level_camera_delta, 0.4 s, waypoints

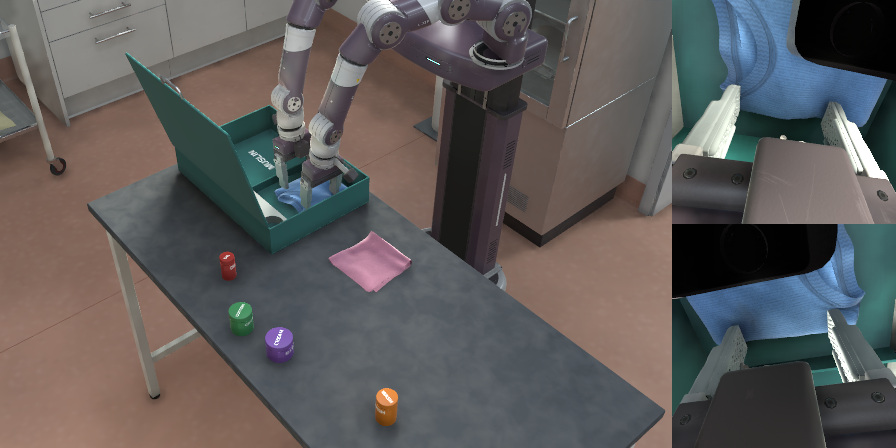R -101 1272 1621, 8 99 -9, -78 1 -63, 80. L -42 1274 1541, -8 99 10, 78 0 63, 80. Base. Camera 1317, 0 66 75, 100 0 0

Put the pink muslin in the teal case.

R500437501503500502495 L503435497497500498497 B500500500
